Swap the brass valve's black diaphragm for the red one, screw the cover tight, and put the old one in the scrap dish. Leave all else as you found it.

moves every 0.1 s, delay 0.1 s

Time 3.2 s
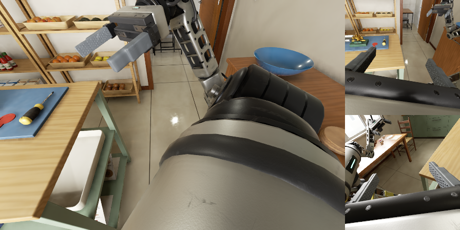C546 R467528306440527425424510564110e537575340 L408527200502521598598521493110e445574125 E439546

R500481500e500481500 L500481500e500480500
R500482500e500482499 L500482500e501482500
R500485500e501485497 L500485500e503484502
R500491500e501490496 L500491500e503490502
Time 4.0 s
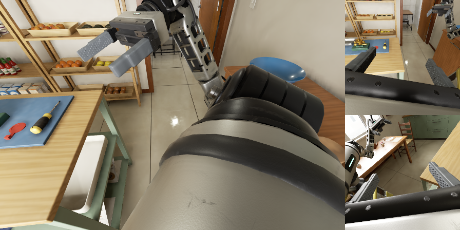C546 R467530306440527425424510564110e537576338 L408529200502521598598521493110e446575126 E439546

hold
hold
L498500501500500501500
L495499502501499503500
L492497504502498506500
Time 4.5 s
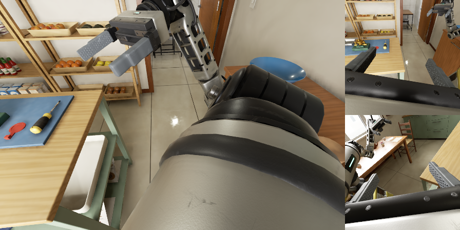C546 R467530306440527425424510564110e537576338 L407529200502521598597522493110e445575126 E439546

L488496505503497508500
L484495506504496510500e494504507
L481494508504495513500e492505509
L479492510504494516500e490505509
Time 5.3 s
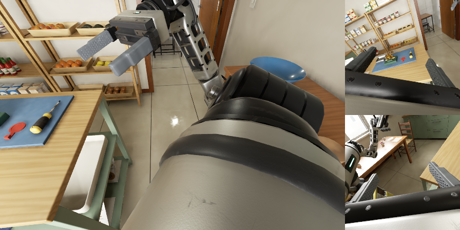C546 R467530306440527425424510564110e537576338 L391523207481506598579561512110e439577132 E439546

L469479515504489528500e483502517
L469476516503488531500e481501519
L471472518502486534500e480501521
L474467520503485537500
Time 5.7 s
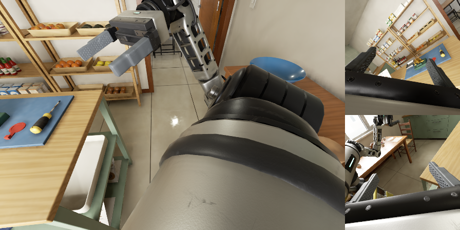C546 R467530306440527425424510564110e537576338 L377513214466490593542587525110e431578139 E439546

L479461522503484539500
L485456525503482542500
R500500500 L493452528504480544500
L501452530504479544500
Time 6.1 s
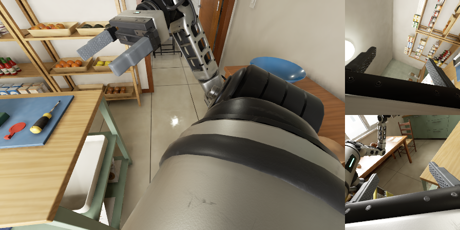C546 R467530306440527425424510564110e537576339 L369496224457463583478593530110e421577150 E439546

L508457531502478543500e481490530
L513464531500476542500e484487522
L516473529498476541500e487486516
L519482528497477540500e489486510
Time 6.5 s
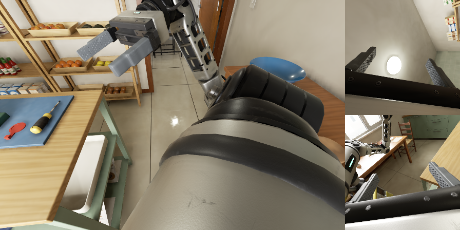C546 R466530306440527425424510564110e537576338 L372478237465437569419558512110e412573162 E439546

L522489527496479538500e490485504
L527494526495481538500
L534497525494483539500
L540500525494487540500e491481498
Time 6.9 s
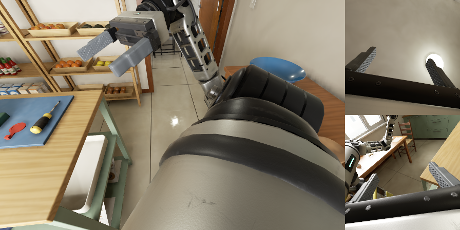C546 R467530306440527425424510564110e537576338 L385474251489426566403495478110e407565165 E439546

L546503525494491541500e491480500
L551508526493493541500e491478501
L555513525493496542500e491475502
L557519524492498543500e492475503
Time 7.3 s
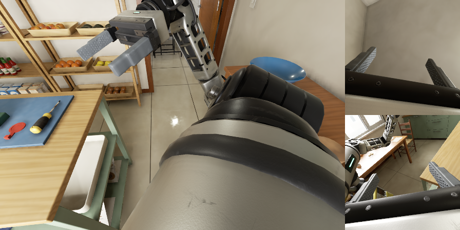C546 R467530306440527425424510564110e537576338 L404476261520435573423444471110e404558165 E439546

L554526523491499543500e492473504
L547534522490500542500e493474504
L537541520488499541500e494472504
L526545518487498541500e495472504
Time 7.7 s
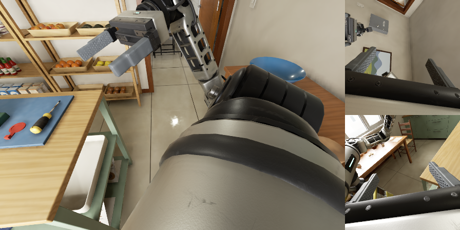C546 R467530306440527425424510564110e537576338 L425489271551470581473405482110e401547167 E439546

L514548515486497539500e497473502
L502547512485496537500e498473503
L492546508485495536500e498476502
L482543505485493535500e499478503
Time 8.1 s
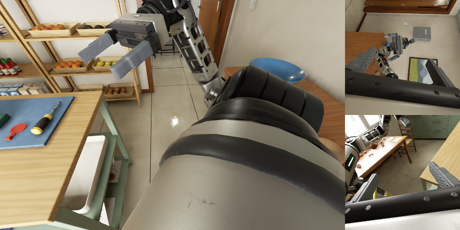C546 R466531306440527425424510564110e537577338 L430510277550519584531405504110e399537168 E439546

L474536503485491533500
L469529499486491530500
L464524495487490528500
L461517493488489527500
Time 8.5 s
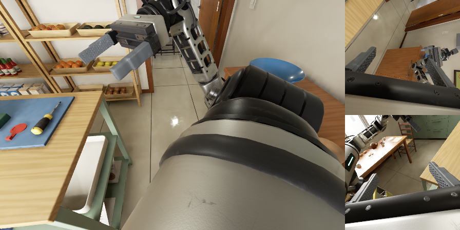C546 R466532306440527425424510564110e538577337 L416527277517558579571437532110e399525169 E439546

L462511491489489525500
L464506490491490522500
L465501489492490520500
L467498489492490518500
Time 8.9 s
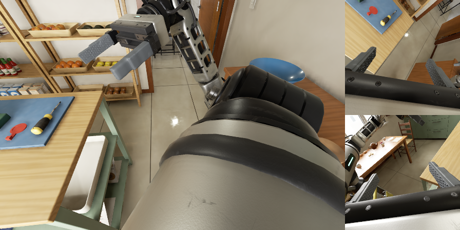C546 R467532306440527425424510564110e538577337 L401530273486569571580466549110e400519168 E439546

L472495489494490516500
L476494489495491514500
L479493490496493512500
L483494492496494509500
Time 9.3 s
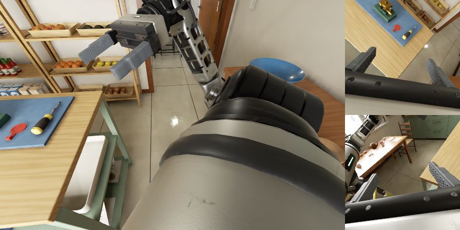C546 R467532306440527425424510564110e538577337 L389527268459569560577492563110e402513168 E439546

L487495493497495507500
L491496495498497505500
L495497497499498503500
hold
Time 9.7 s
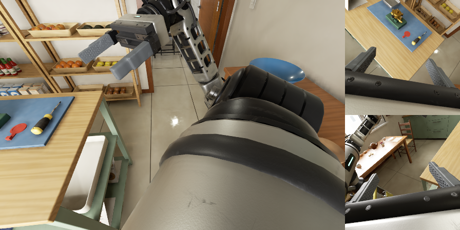C546 R467532306440527425424510564110e538577337 L384526266451567555575500567110e402512167 E439546

hold
R491502500502503497495 L500500501500500500460
R480504499504506493484 L500501501501501501460
R467506498506511489500 L500501500501501501460
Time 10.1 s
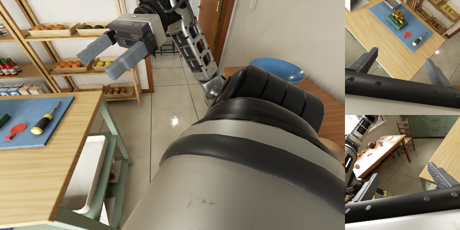C546 R464532306439530427426511567094e538576338 L384525266450567555574500567086e402512168 E439546

R458508498507515486489 L500500499500500500486
R456509499508517486500e487457523 L500499500
R456509501508518488488e468473516
R454508501508520490500e452484510
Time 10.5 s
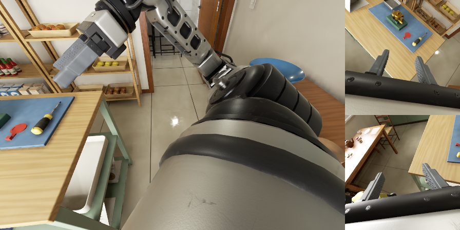C546 R446536305433550446445516582071e535560348 L384526266450567555574500567057e402512167 E439546

R451508500507522490488e443486505
R450507500507524492500e440486499
R450507499508525494490e438486492
R451506499508525496500
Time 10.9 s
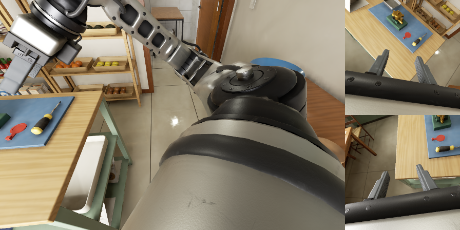C546 R425539305428565475477511597049e512553350 L384526266450567555574500567057e402512168 E439546

R453505500508524498495
R462504500506520500500
R472503500504515501500
R484501500503508501500
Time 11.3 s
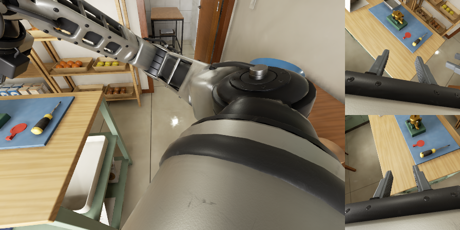C546 R408542304427568505508502600044e490548343 L384526266450567555574500567057e402512168 E439546

R494500499501503501500
hold
hold
hold
Re496510495
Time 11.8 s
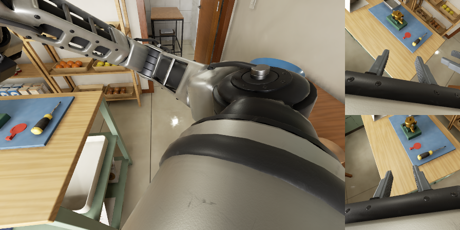C546 R405542304426567510513500599044e486547341 L384526266450567555574500567057e402512167 E439546

Re488522486
Re484528480
Re484528477
Re484526474
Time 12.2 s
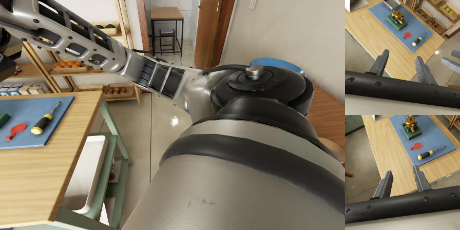C546 R405542304426567509513501599044e482555336 L384526266450567555574500567057e402512167 E439546

Re484524472
Re484522470
Re485518471
hold
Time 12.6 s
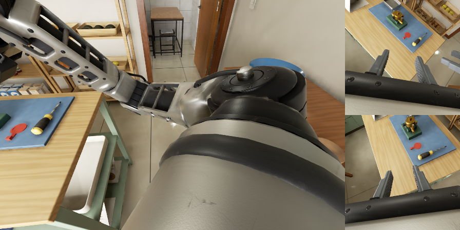C546 R405542304426567509513501599044e475566324 L384526266450567555574500567057e402512167 E439546

hold
R500500501
hold
hold
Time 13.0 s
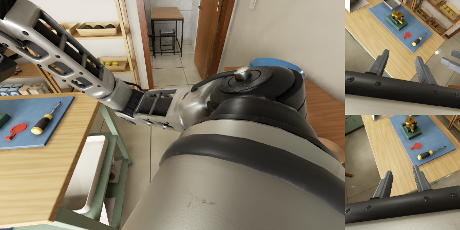C546 R405542304426567510513500599044e473568320 L384526266450567555574500567057e402512167 E439546

B500500499
B501500493
B503500483
B504500472
R500500501 B505500462
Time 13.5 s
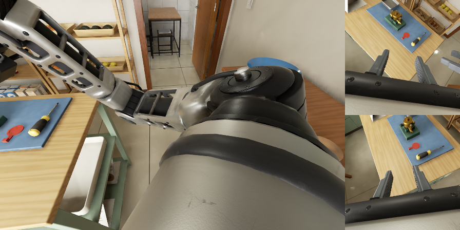C546 R405542304426567510513500599044e473568320 L384526266450567555574500567057e402512168 E439546

L501500501 B507500454
R501500501 B508499446
B509499439
L500500502 B510499432
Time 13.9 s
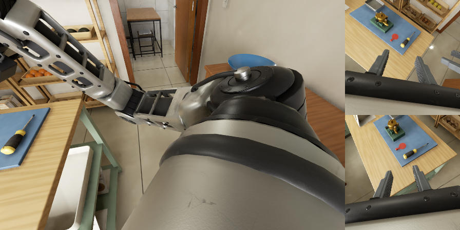C546 R405542304426567510513500599044e473568320 L384526266450567555574500567057e402512168 E439546

B511500427
R500500501 B511500424
B511499422
B511499420
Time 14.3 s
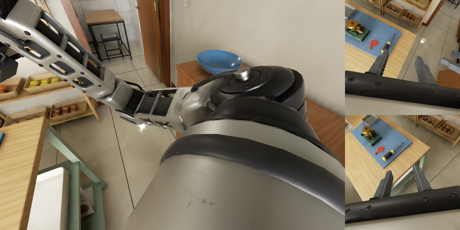C546 R405542305426567510513500599044e476568322 L384526266450567555574500567057e400512172 E439546

B511499420
B511499422
B511499426
B511499430
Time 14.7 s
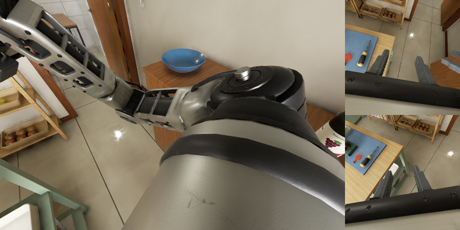C546 R405542305426567510513500599044e474568320 L384526266450567555574500567057e402512168 E439546

B510500435
R500500499 B508500441
B507500449
B506499458
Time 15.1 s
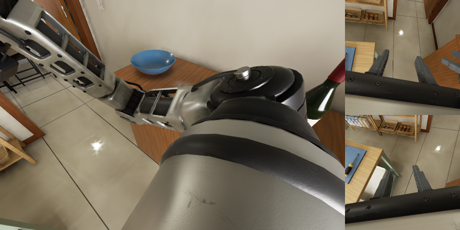C546 R405542305426567510513501599044e474568320 L384526266450567555574500567057e402512168 E439546

L500500499 B505500467
R499500499 B504500476
Re498501496 L500500498 B502500486
R499500499 L499500498 B501500495
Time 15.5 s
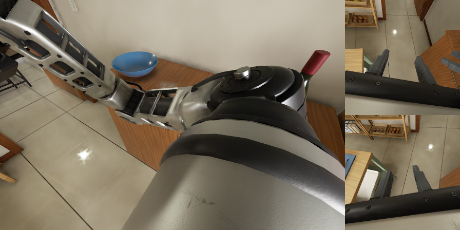C546 R405542304426567510513501599044e473568320 L384526266450567555574500567057e402512168 E439546

B505500500
B511500500
B519500499
B526500498
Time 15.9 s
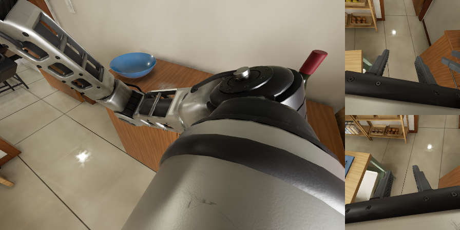C546 R405542304426567510513500599044e473569320 L384526266450566555574500567057e402512168 E439546

B532500498
B537500497
B543500497
B549500497
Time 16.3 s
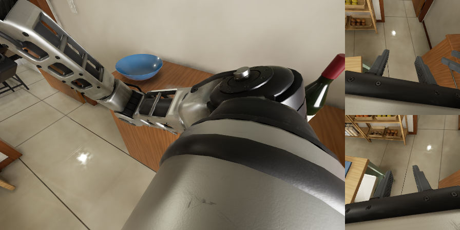C546 R405542304426567510513500599044e473569319 L384526266450567555574500567057e402512167 E439546

B554500496
B558499496
B562499496
B565500496
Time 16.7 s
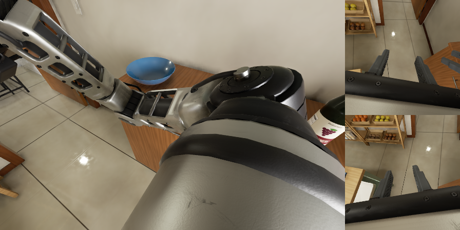C546 R405542304426567510513500599044e470569321 L384526266450567555574500567057e399512169 E439546

B567500495
B570500495
B572500495
B572500495
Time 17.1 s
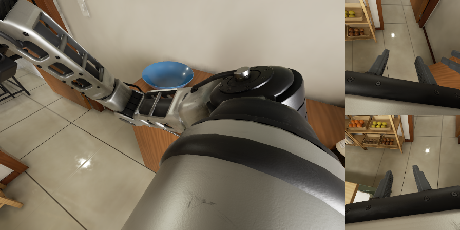C546 R405542304426567510513500599044e469569321 L384526266450567555574500567057e398512170 E439546

B572499495
B572499495
B571500495
B569500495
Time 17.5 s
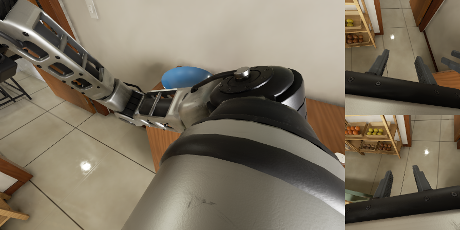C546 R405542304426567510513500599044e473569319 L384526266450567555574500567057e402512167 E439546

B567500496
B564500496
B560500496
B556499496
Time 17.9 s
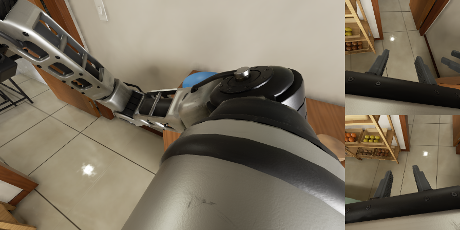C546 R405542304426567510513500599044e471569321 L384526266450567555574500567057e400512169 E439546

B551499496
B546500497
B541500497
B535500498
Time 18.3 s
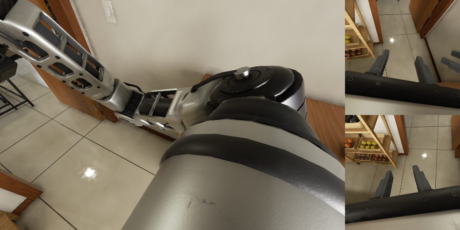C546 R405542304426567510513501599044e473569319 L384526266450567555574500567057e402512167 E439546

B529500498
B522500499
B515500499
B509500499
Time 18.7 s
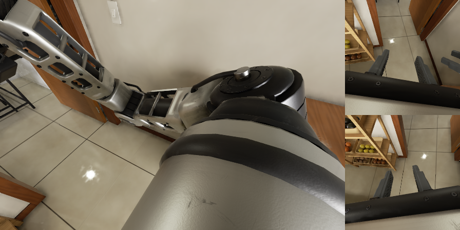C546 R405542304426567510513500599044e473569319 L384526266450567555574500567057e403512167 E439546

B504500501
B504500505
B508500512
B514500520
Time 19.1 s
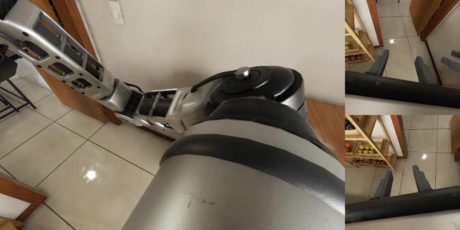C546 R405542304426567510513500599044e471569319 L384526266450567555574500567057e402512167 E439546

R498501500 B519501528
B524501536
L499500499 B528501542
R499500499 B533501548
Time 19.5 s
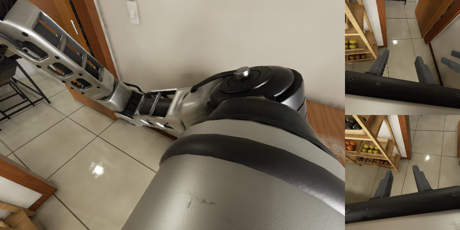C546 R405542304426567510513500599044e473569319 L384526266450567555574500567057e402512167 E439546

B537502554
L499501499 B540502560
B543503565
B547503570
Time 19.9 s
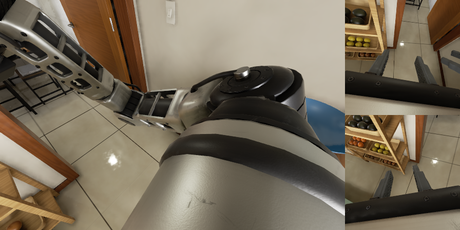C546 R404542304426567510513500599044e468569319 L384526265450567555574500567057e402512165 E439546

B549503573
B551503576
B553504579
R499500499 B555505582
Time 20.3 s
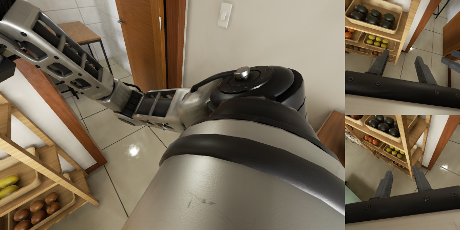C546 R404542304426567510513500599044e467569319 L384526265450567555574500567057e401512165 E439546

B555505583
B556504583
B556504583
B555504583
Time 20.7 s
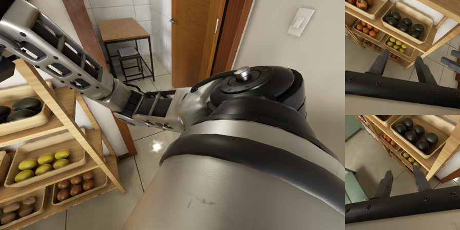C546 R404542304426567510513500599044e467569319 L384526265450567555574500567057e401512165 E439546

B554504581
B552504579
B551504576
B549503573
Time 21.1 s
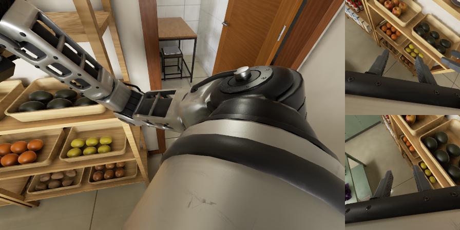C546 R404542304426567510513500599044e473569319 L384526265450567555574500567057e402512167 E439546

B546503569
B542503564
B539502558
R501499500 B535501553
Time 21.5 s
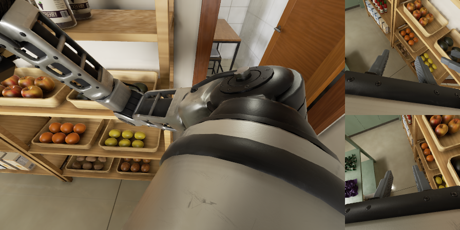C546 R404542304426567510513500599044e473569319 L384526265450567555574500567057e403512167 E439546

B531501547
B527501540
L501499500 B523501533
R501500500 B518500526
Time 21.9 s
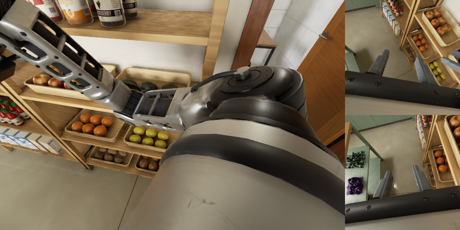C546 R404542304426567510513500599044e473568319 L384526265450567555574500567057e402512167 E439546

B513500519
B507500512
R502499500 L501500500 B503500505
B506500504
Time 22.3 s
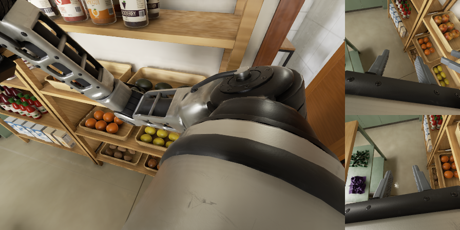C546 R405542304426567510513500599044e473569319 L384526266450567555574500567057e403512167 E439546

R501500501 L501500501 B515500509
B525500516
B535501521
R498501500 B544501527
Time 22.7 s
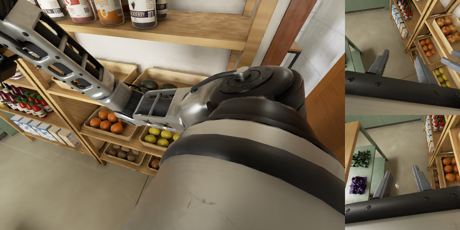C546 R405542304426567510513500599044e473569319 L384526266450566555574500567057e402512167 E439546

B551502532
L498501500 B557502535
R499500499 B561502538
B565502541
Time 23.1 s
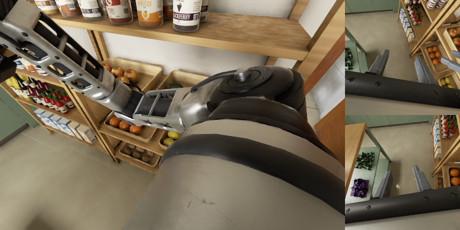C546 R404542304426567510513500599044e473569319 L384526266450567555574500567057e402512167 E439546

B567503542
B568503542
B567503542
B565502541
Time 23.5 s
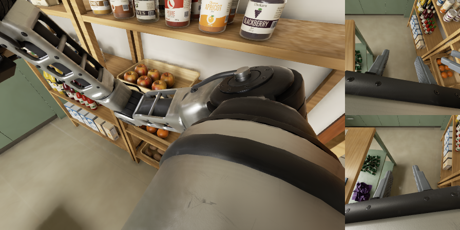C546 R405542304426567510513500599044e473569319 L384526266450567555574500567057e402512167 E439546

B561502538
B555502535
B549502531
B541501526
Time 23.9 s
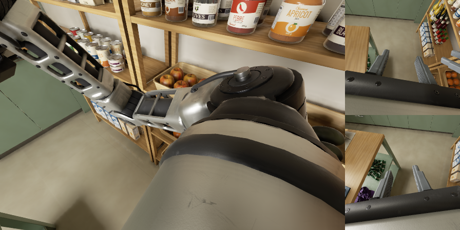C546 R405542304426567510513500599044e470569320 L384526266450567555574500567057e401512167 E439546

B533500521
B524500515
R502499500 L502499500 B514500509
hold
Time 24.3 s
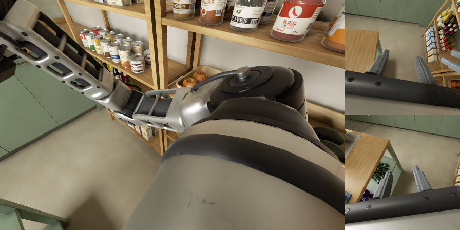C546 R405542304426567510513500599044e473569319 L384526266450567555574500567057e402512167 E439546

R502499500 B500500505
B500500511
B502500519
B503500527
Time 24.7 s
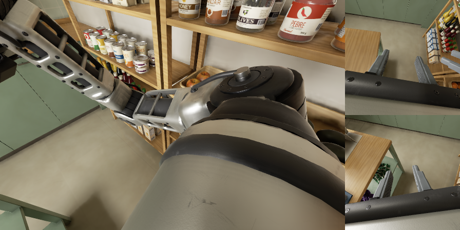C546 R405542304426567510513500599044e473569319 L384526266450567555574500567057e402512167 E439546

L499500499 B503500534
R500500499 B503500540
B504500547
R499500499 B504500553
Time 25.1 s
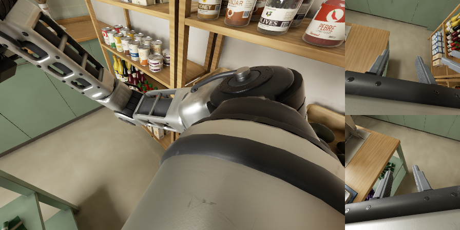C546 R405542304426567510513500599044e473569319 L384526266450567555574500567057e402512167 E439546

B504500558
L500500499 B504500563
B505501568
B505501572
